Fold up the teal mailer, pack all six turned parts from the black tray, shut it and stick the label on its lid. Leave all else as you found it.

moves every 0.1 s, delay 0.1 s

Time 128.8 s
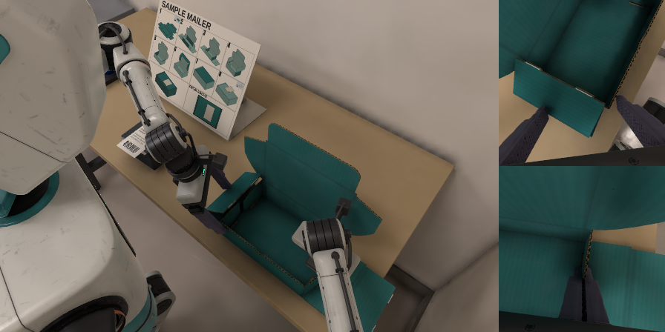C551 R549698332520595524577500436002e537636240 L489683359535594504492507401111e427610421

L508500496505511500494
L510500495506513500500
L510501494506515500496
L511502495505516500500
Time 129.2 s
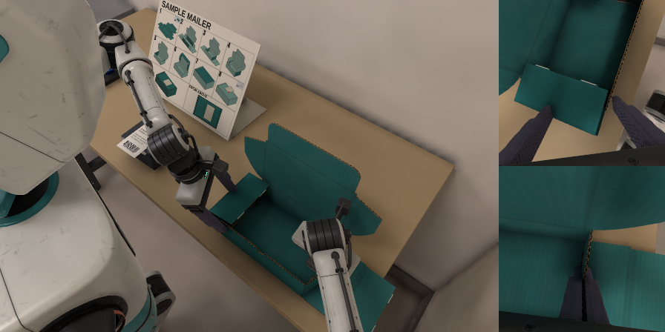C551 R549698332520595524577500436002e537636240 L491682358536593507475517405095e432607418

L511503495504516502497
L511505496503515504500
L510506497501513505500
L507507499500508503500
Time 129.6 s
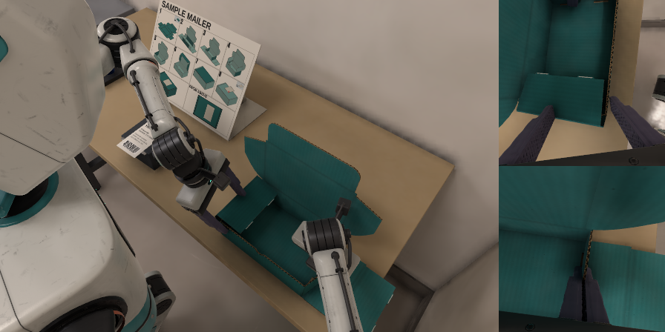C551 R549698332520595524577500436002e537636241 L494681355535593507457522413091e435605416

hold
L503507503498501501500
L502506503
hold
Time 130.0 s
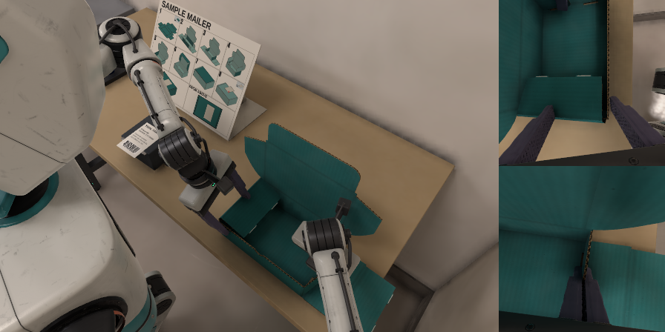C551 R549698332520595524577500436002e537636241 L495681355534594505450522416091e436605416

L502507503500500502500
R498515498 L503507502505501509500
L505506501510502515503
R498516497 L508506499509503515503e530490471
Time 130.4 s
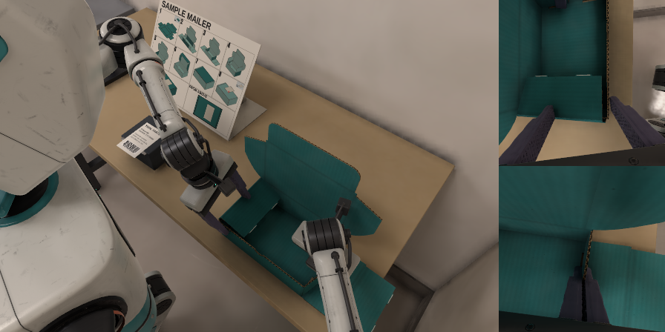C551 R549698332520595524577500436002e537636240 L495681355526596511447524418091e443603410

R498516496 L509507497506504511497e522495477
L510508495502504507500
L508509494497503505500
L509509494495502504500
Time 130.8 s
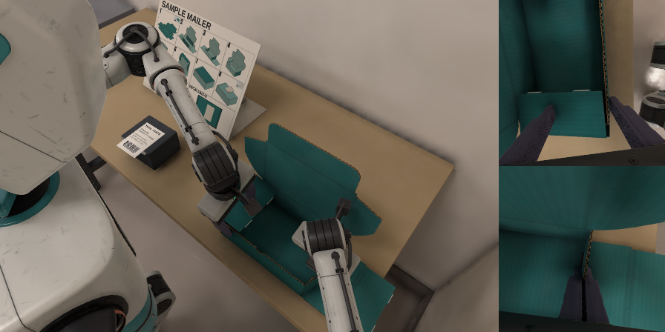C551 R549698332520595524577500436002e537636240 L498684353512598517440521423088e450603403

L509513494494502504500
L508518494494501506500
L507521495494500507503
L505521496495501505500
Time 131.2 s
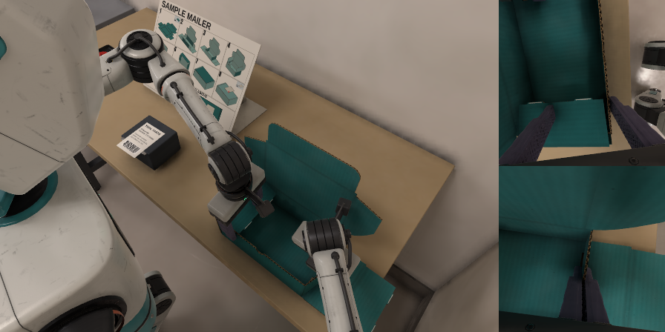C551 R549698332520595524577500436002e537636240 L501684351507599513438515423089e451604401

L503521497495501503497
hold
hold
hold
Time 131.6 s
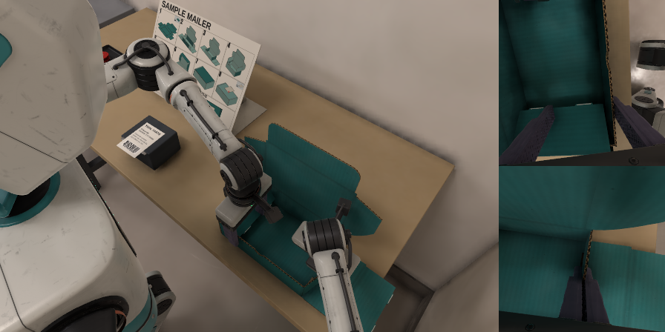C551 R549698332520595524577500436002e537636240 L502689350503599510437510423087e453608399

hold
hold
L500507503500500505500
L499513505500501508500
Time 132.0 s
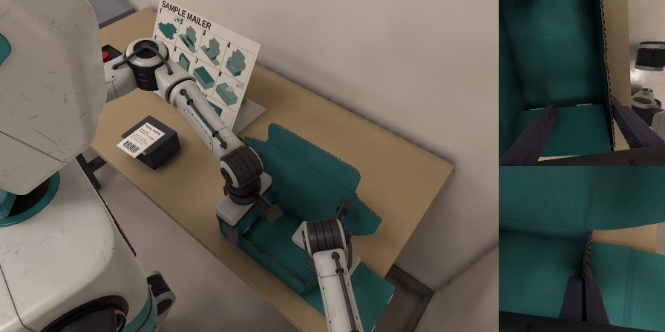C551 R549698332520595524577500436002e537636240 L502689350503600509437509423086e452608400

R499516495 L497515506501501509500
R500516495 L494513507502500507504
R500516494 L491509509501499505500
R501516493 L489505511500498502500
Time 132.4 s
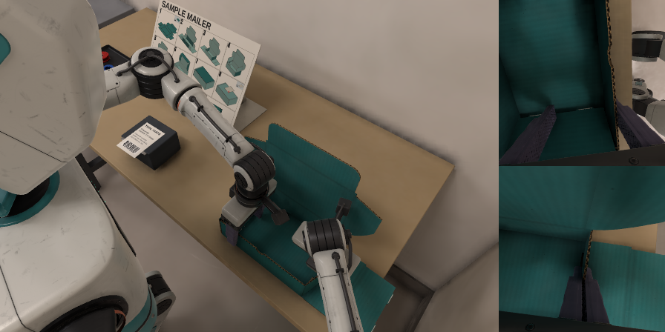C551 R549698332520595524577500436002e537636240 L500694352491599510436502423086e454612397

R502516493 L488502512
L487501511500498501497
R503516492496499502500 L488502511
R503516492 L488503512
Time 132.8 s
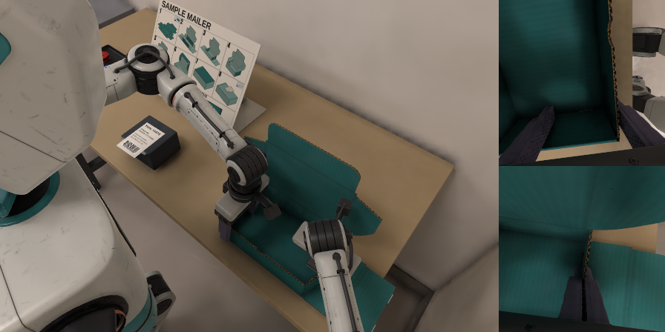C551 R549698332520595525578501437002e537636240 L496695355491599507436500423090e450612403

L489506512502496503507
R504516491 L490509512503494504500
hold
L491508510502494506514
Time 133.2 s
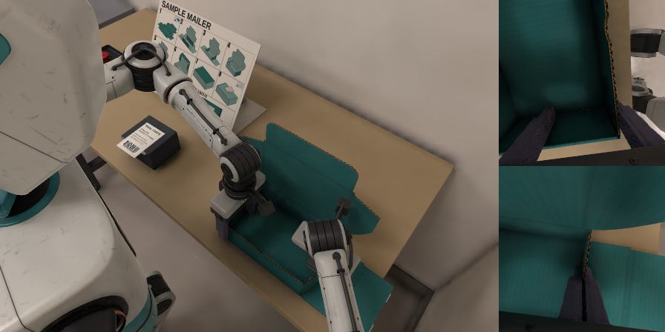C551 R548698332519595525578501438002e537636240 L495695356494600507435502424088e449612404

hold
L492505510502495505486
L492504509503495504500
L492504509
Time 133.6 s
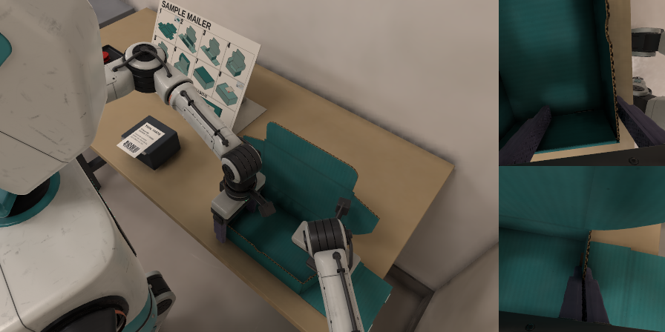C551 R548698332519595525578501438002e537636240 L495696356493600507435500424100e449613404

hold
hold
L492506508
L492508508502494505506e501499499
L491511508e501501499
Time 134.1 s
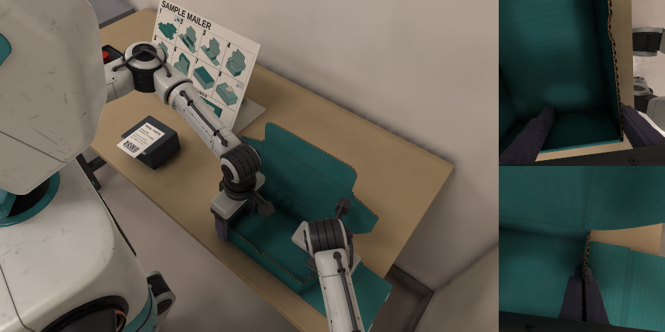C551 R548698332518595525579501439002e537636240 L495697356493600507435501424092e449612404

L491512509
L492510510
hold
hold
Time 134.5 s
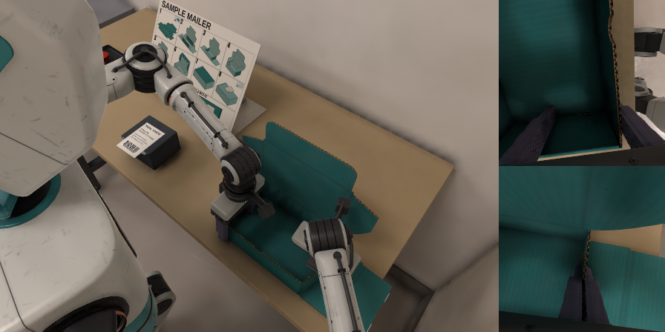C551 R548698332518595525579501439002e538636240 L495698356493600507436500423088e449613404

L493504506503496504500
R504516492 L495502504503497504503
L498500501502497505503
R503516493 L501499499501497504503
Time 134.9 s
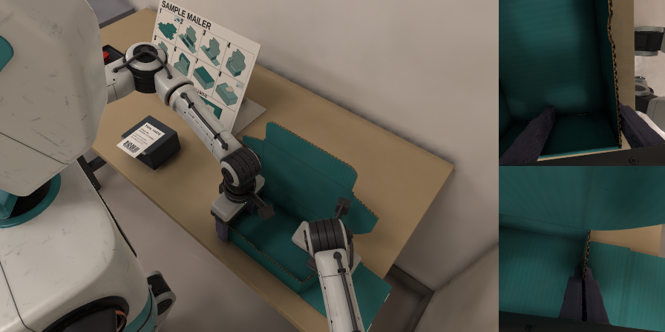C551 R548698332518595525579501439002e537636240 L495698356491599508436501423088e450613403

L504498497501498502503
L506497496500499500503
L504498497500499500496
L502500499
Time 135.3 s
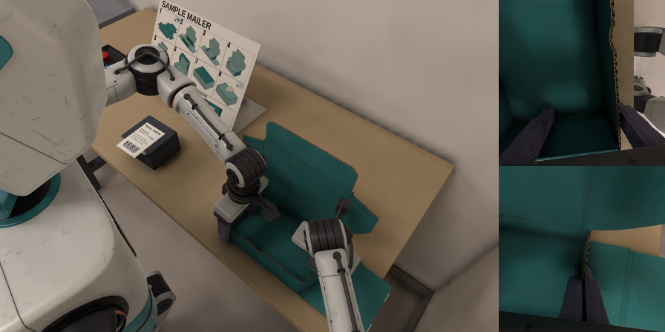C551 R548698332519595525579501439002e537636240 L496697355491599508437500423087e451612402

hold
hold
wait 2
L500493503500510501500
L499486505501519502505
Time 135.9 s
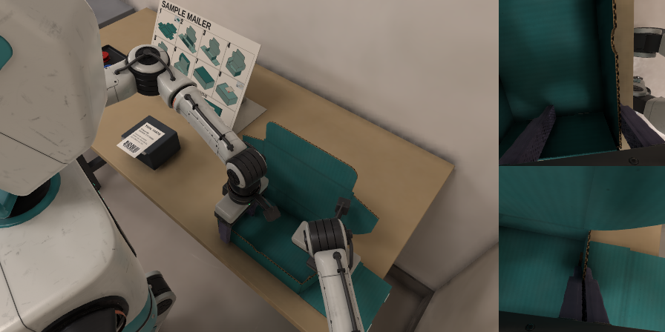C551 R548698332518595525579501439002e537636240 L496697355491599508437500422087e451612401

L495489508501517501500
R504516492 L491497509500512501500
L489501511500507501497
R505516491 L488503511500502501500
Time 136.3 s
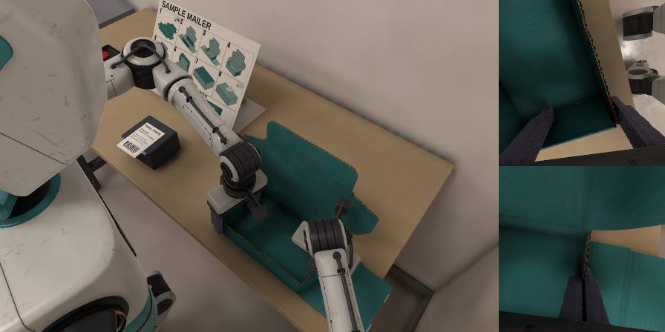C551 R548698332518595525579501438002e537636240 L493692358493599511419500441093e448609405

R506516491 L487503512
R506516490 L485505513501497503506
R507516490 L485509514
L486513513e499502502
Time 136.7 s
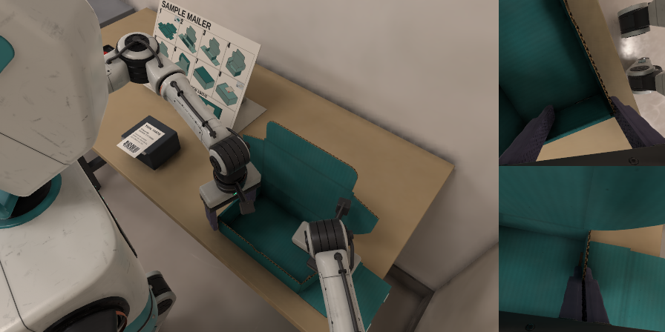C551 R548698332518595525579502439002e538637240 L491693359497600508416502446090e444610409

L487517512e502503498
L487522512
L487524512
L486523512
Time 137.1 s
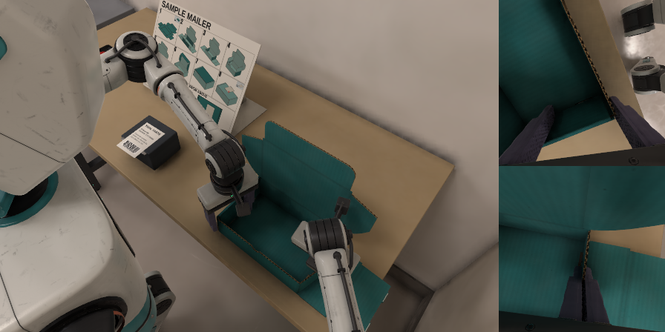C551 R548698332518595525579501439002e537636240 L492695359499600510416505447090e445609408

L486519512
R508516489
hold
hold
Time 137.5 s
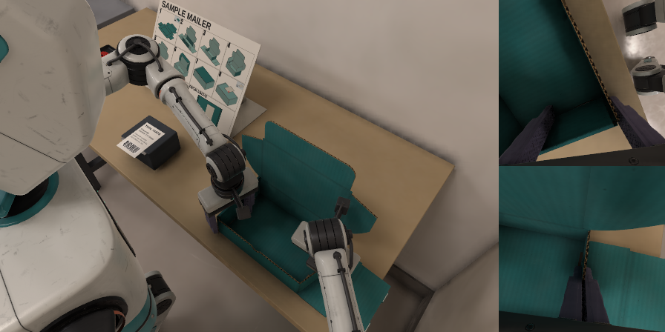C551 R548698332518595525579501439002e537636240 L492697360499600510416505447090e445611408

L487513510501493509500
L489512509500493510500
R507516490 L490512508498493510500
L490511508498494509500
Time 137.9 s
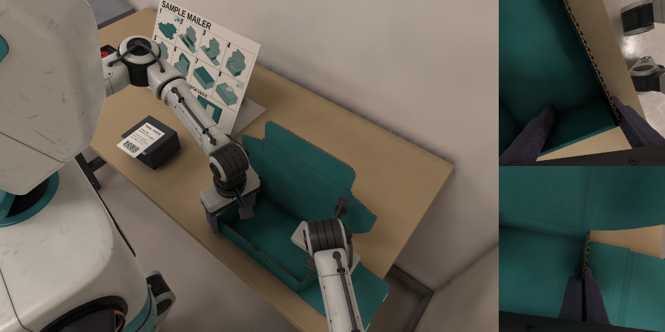C551 R548698332518595525579501439002e537636240 L492697359496600509416502446090e446611407

R506516491 L491510507499494508500
L493509506
L494508505
R505516492 L495508505
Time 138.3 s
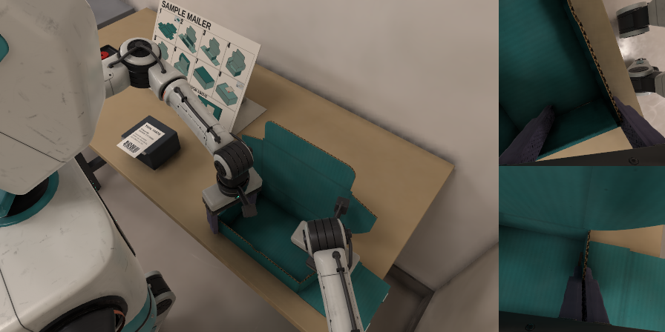C551 R548698332518595525579501439002e537636240 L492698359493600506417498445091e446612407

L496507505
hold
hold
L501497500499491506514
L506487496497487507504
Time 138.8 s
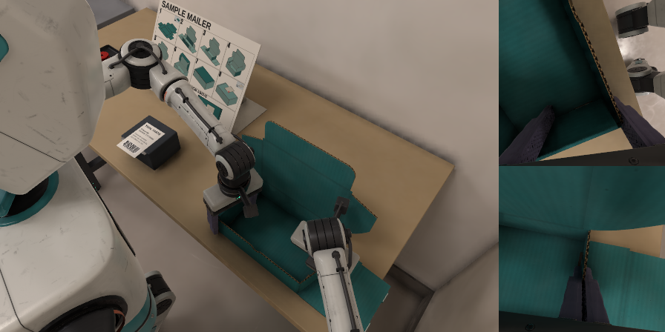C551 R548698332518595525579500439002e537636241 L492698359493600507417497445091e446613407

L507479496493488510500
L504476498491491513504
L501477501491495513500
L499481503492497511507
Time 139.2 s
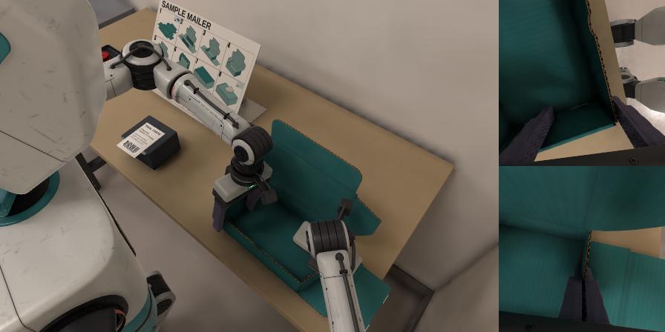C551 R548698332517595526578503438002e537636240 L494689358478597494427480435094e448612405

L496486505492498511500
L493490507493498512500
L494495507497498508500
R504516491
